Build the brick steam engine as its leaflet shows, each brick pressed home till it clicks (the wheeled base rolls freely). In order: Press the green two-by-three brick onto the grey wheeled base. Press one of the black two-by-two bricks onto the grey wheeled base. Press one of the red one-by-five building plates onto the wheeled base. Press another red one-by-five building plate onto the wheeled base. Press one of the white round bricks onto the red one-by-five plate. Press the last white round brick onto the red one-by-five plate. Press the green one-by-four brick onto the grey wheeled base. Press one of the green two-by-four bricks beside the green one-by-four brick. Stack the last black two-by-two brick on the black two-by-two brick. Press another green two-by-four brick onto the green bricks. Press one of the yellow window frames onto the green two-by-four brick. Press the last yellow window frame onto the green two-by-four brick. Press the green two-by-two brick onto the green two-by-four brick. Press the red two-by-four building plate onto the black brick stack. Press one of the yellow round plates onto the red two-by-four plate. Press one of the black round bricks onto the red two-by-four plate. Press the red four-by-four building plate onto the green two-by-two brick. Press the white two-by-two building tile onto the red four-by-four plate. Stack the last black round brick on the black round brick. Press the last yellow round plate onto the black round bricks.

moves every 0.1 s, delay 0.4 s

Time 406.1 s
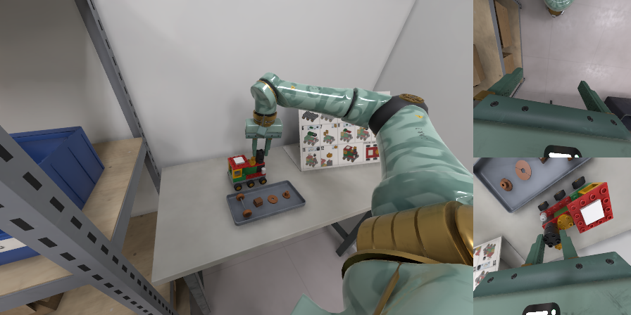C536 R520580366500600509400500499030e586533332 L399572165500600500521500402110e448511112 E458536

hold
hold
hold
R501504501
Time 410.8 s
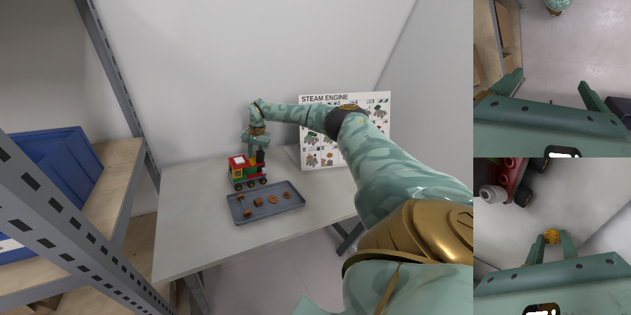C536 R519605394500600500408500540030e567541340 L399572165500600500521500402110e448511112 E458536

R501454474500518499500
R501457465499519500500
R501465458499518500500
R501473454499518500500
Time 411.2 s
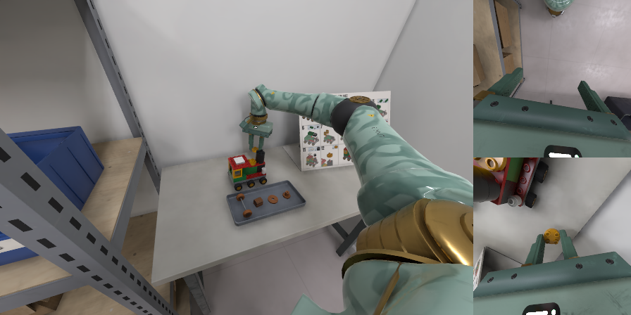C536 R520591392499600501414499551030e569536339 L399572165500600500521500402110e448511112 E458536

R501485457499514500500
R501496466499510500500
R501506480
R500510492499502500500
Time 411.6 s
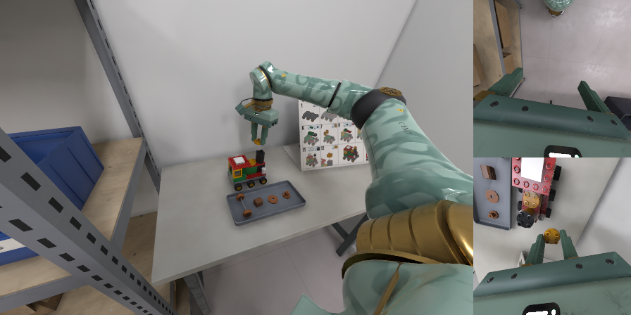C536 R520574376500600501430499572030e577531335 L399572165500600500521500402110e448511112 E458536

R500507498
hold
hold
R499500499
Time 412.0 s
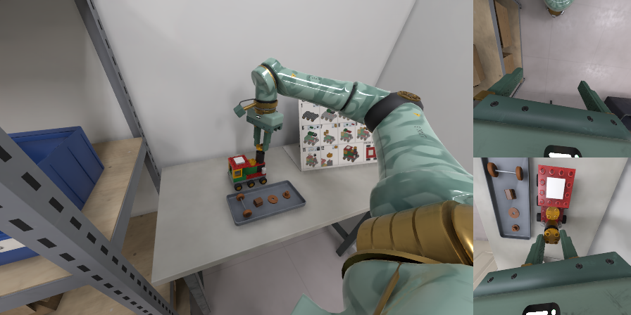C536 R520574365500600501440499580030e584532332 L399572165500600500521500402110e448511112 E458536

R499501499e500497500
R500502500
R501502500500501500500
R502503500
R502503501500500500500
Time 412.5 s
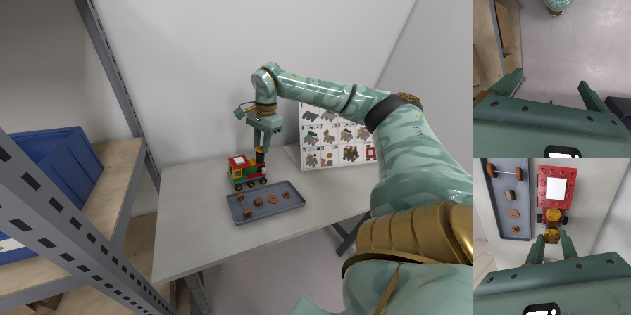C536 R520575365500600500440500580030e584533332 L399572165500600500521500402110e448511112 E458536

R502503501
R502503501
R501504501
R501507500
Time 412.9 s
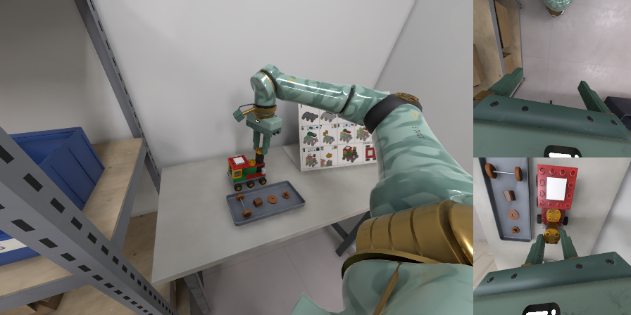C536 R520577365500600500441500581030e584533332 L399573165500600500521500402110e448511112 E458536

R501509500
R501509500
R501508500
hold
